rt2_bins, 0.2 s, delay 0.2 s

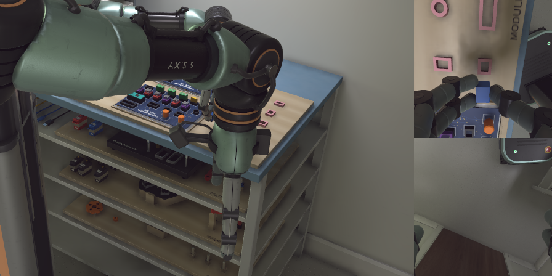R 328 -370 1068, 0 0 -100, 0 100 0, 126, tips 0 -75 146, 12 74 147, -12 74 147. L 327 238 858, 0 0 -100, -50 -87 0, 10, tips 0 14 145, 12 -13 146, -12 -13 147. Base. Camera 266 -969 1584, 4 83 -55, 100 0 6

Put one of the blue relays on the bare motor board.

0 128 128 128 128 128 128 0 128 128 128 128 128 128 128 128 128 104 147 126 130 127 126 255 128 128 128 128 128 128 128 128 128 128 128 128
